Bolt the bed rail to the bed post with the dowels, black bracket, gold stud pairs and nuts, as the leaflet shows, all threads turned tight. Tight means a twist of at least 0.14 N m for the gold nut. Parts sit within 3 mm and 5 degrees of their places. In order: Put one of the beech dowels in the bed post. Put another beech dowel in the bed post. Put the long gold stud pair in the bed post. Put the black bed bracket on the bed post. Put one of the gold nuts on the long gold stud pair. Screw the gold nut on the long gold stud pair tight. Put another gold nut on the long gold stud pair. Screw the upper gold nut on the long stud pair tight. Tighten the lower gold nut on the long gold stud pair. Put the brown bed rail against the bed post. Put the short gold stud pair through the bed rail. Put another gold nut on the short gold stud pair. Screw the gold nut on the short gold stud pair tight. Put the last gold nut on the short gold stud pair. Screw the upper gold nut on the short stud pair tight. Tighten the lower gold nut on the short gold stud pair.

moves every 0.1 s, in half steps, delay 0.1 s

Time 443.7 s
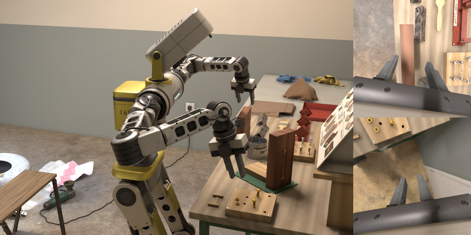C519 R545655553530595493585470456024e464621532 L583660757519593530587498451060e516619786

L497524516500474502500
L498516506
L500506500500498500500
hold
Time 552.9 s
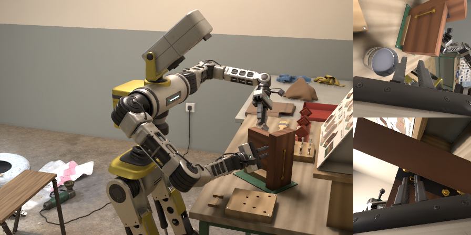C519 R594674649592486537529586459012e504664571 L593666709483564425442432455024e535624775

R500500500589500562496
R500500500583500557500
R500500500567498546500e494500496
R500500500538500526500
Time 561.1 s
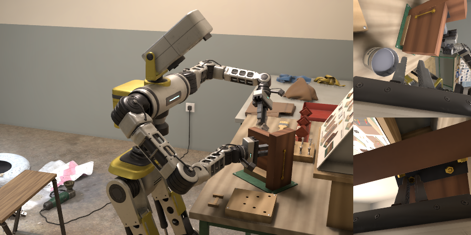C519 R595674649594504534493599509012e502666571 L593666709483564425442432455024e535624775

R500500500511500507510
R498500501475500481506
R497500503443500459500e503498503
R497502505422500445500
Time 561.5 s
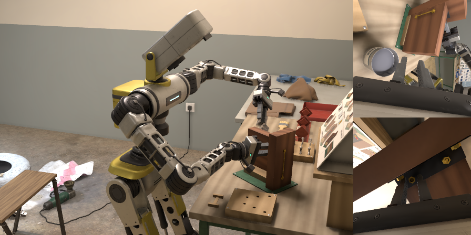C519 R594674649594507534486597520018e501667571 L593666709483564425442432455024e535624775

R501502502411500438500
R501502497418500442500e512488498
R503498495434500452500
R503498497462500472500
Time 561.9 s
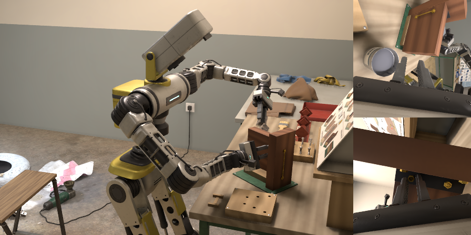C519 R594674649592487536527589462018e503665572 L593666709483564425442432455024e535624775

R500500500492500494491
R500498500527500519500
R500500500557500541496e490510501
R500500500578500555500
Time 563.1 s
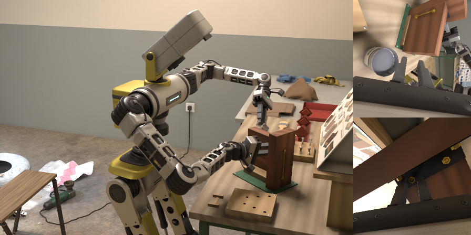C519 R595674649594507535486597520019e502666571 L593666709483564425442432455024e535624775

R500502500413500438500e508494504
R502502499418500442500
R503498497432500452500
R501498497462500472500
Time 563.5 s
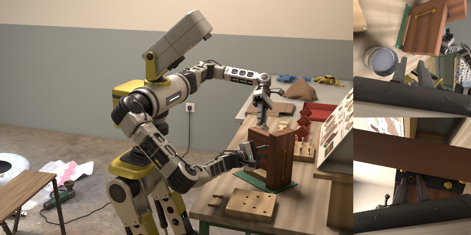C519 R594674649592487536527589462018e503665572 L593666709483564425442432455024e535623775

R500498500491500492491
R502500499527500519500e500502500
R500500500557500541500
R502498499578500555496
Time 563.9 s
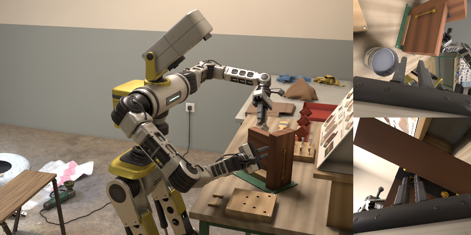C519 R594674649591484538533583455012e504664571 L593666709483564425442432455024e535624775

R502498499589500562500e491508499
R502498499583500557496
R500500500567500546500
R500500500540500525500
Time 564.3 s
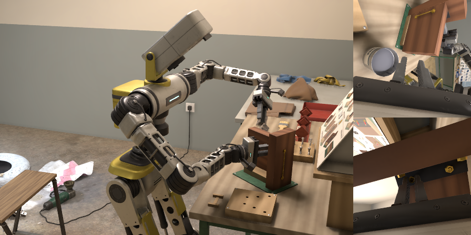C519 R594674649594504534492599511012e502666571 L593666709483564425442432455024e535624775

R500500500508500506510
R499500503473500481506
R497500505443500459500e504498505
R499502503422500445500
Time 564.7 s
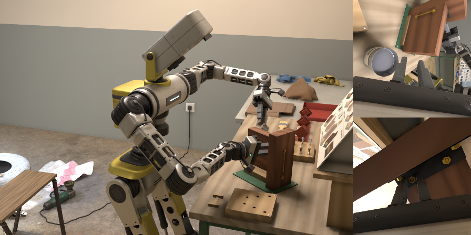C519 R594673649594507534486597520018e501667571 L593666709483564425442432455024e535624775

R500502500413500438500
R501502497418500442500e512488498
R503500497432500452500
R503498497462500472500
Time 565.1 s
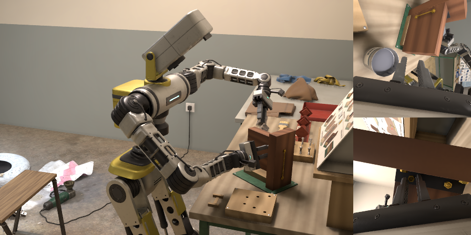C519 R594674649592487536527589462018e503665572 L593666709483564425442432455024e535624775

R500500500492498494491
R500498500533500523500
R500498500562500543500
R500500500548500533496
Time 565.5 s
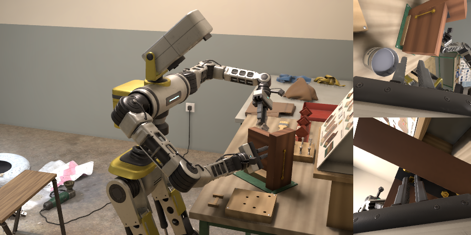C519 R595674649591485538532584456012e503665571 L593666709483564425442432455024e535624775

R500500500519500513496
hold
hold
hold
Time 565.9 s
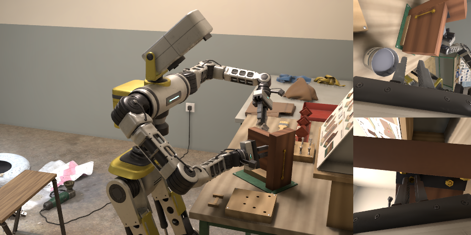C519 R595674649593491535518595475012e502666572 L593666709483564425442432455024e535624775

hold
R500500500529500520500e501498497
R500500500560500542500
R501500497573500550500
R500500500568500548500
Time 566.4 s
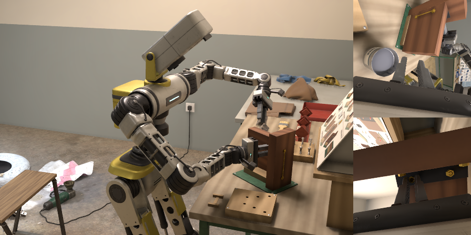C519 R595674649594501534498600503012e502666571 L593666709483564425442432455024e535624775

R500500500543500528500
R500500500511500507510
R498500501473500481506e504496501
R497502503443500459500
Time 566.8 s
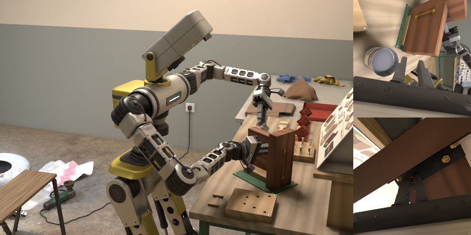C519 R595673649593508535482595525019e501667571 L593666709483564425442432455024e535624775

R499502504422500445500
R501504502413500438500e509492503
R501500497418500442500
R501498497432500452500
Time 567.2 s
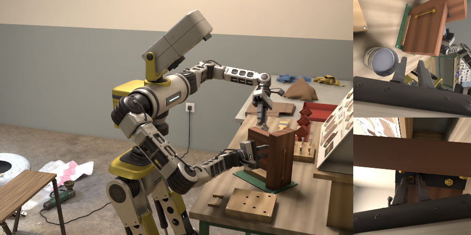C519 R594674649593489536523592468018e502666572 L593666709483564425442432455024e535624775

R501498497462500472500
R502500499492500494491
R502498499527500519500
R500498500557500541500e492510501
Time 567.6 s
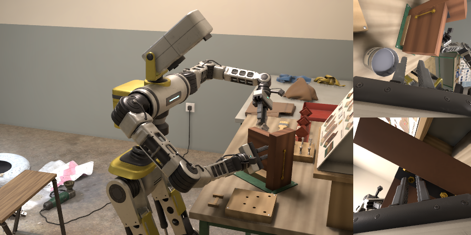C519 R595674649591483538536579450012e504664572 L593666709483564425442432455024e535624775

R500500500578500555495
R500500500589500562500e491508499
R500500500583500557500
R500500500567500546504
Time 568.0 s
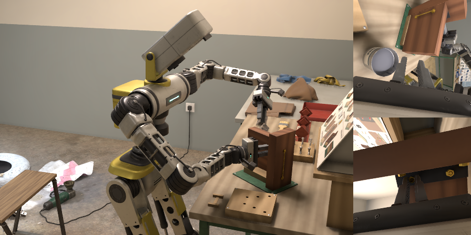C519 R595674649594502534496600504012e502666572 L593666709483564425442432455024e535624775

R500500500540500525500
R500500500510500505510
R498500501473500481506
R497500503443500459500e505496503
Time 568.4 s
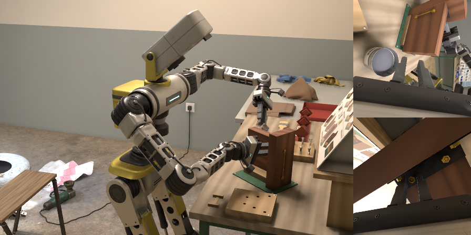C519 R595673649593508535483595525022e501667571 L593666709483564425442432455024e535624775

R499502504422500445500
R501502502411500438500
R501502497418500442500
R503500497434500452500e513482496
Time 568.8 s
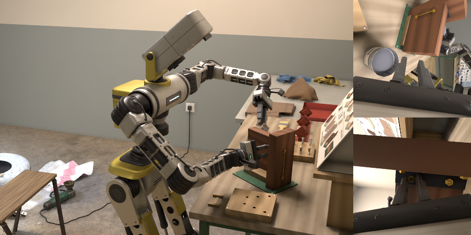C519 R594674649593489535523592468018e502666572 L593666709483564425442432455024e535624775

R501498497462500472500
R500496500492500494491
R500500500527500519500
R502500499556500539496
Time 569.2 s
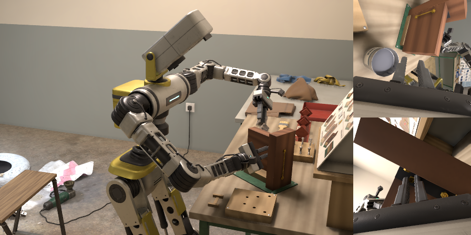C519 R595674649591483538536579451012e504664571 L593666709483564425442432455024e535624775

R502500499578500555500
R501498497589498562496e491506497
R501500497583498557500
R500500500567500546500
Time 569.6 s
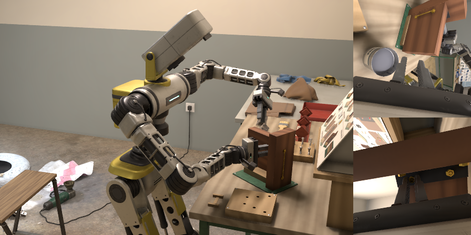C519 R595674649594502534497600504012e502667572 L593666709483564425442432455024e535624775

R500500500538500528500
R500500500508500506510
R498500501473500481506
R499500503443500459500e504502505
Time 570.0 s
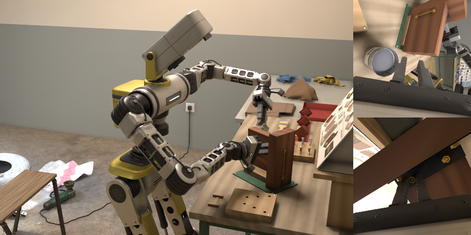C519 R595674649593508535482595524020e501666571 L593666709483564425442432455024e535624775

R499502504423500445500
R499504503413500438500e508494504
R499502498418500442500
R503498495432500452500
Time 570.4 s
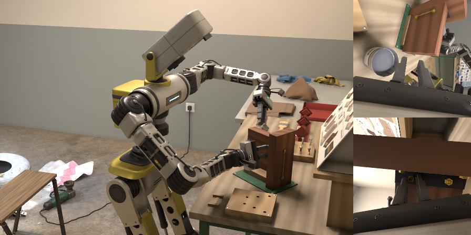C519 R594674649593489536523592468018e502666572 L593666709483564425442432455024e535624775

R504498499462500472500
R502498499492500494491
R500500500533500523500e496504499
R500500500562500543495
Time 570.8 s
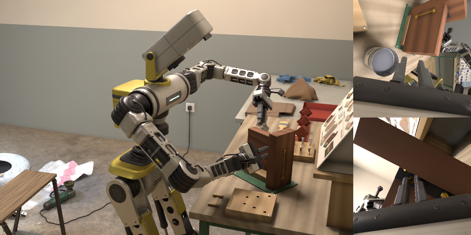C519 R595674649591484538535580451012e503665572 L593666709483564425442432455024e535623775

R498500501548500533500
R498500501519500513500
R498500501503500501504
hold
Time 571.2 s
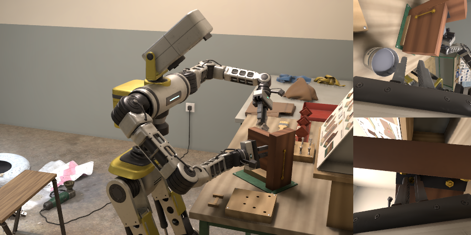C519 R595674649593491535518595475012e502666572 L593666709483564425442432455024e535623775

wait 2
R500500500530500522500
R500500500562500543500e497502497
R500500500573500550500
R498500501567500546500
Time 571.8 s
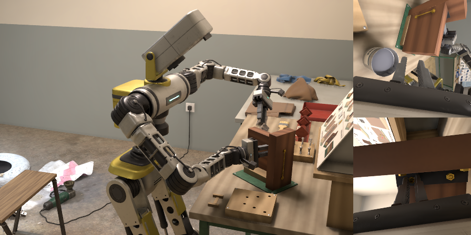C519 R595674649594499534502600496012e502667572 L593666709483564425442432455024e535624775

R498500501543500528500
R498500501511498507510
R497500503473498481506
R497500503443500459500e503500503
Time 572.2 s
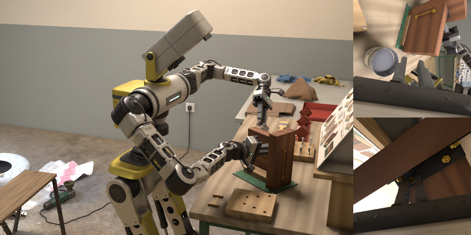C519 R595674649593509535480594527022e501667571 L593666709483564425442432455024e535624775

R499502503423502445500
R502502499413500438500e509494503
R501502497418500440500
R503498495432500452500
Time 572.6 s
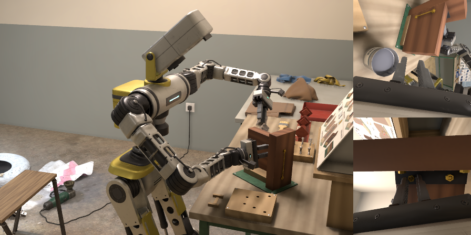C519 R594674650593492535517595476018e502667572 L593666709483564425442432455024e535624775

R501498497462500472500
R502498499491500492491
R501500502527500519500e498500501
R500500500557500541500
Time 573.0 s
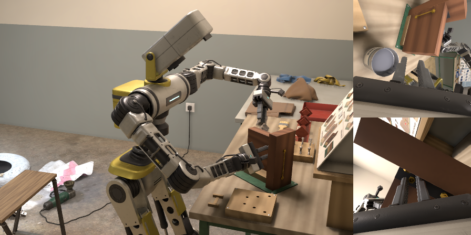C519 R595674649590482539538577449015e503665572 L593666709483564425442432455024e535624775

R500500500579500557496
R500500500587500562500e491508497
R500500500582500558496
R500500500567500546500
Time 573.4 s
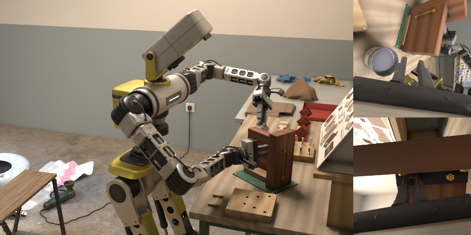C519 R595674649594499534502600496012e502667572 L593666709483564425442432455024e535624775

R500500500540500525500
R500500500510500505510
R499500503473500481506e502498499
R497500505443500459500
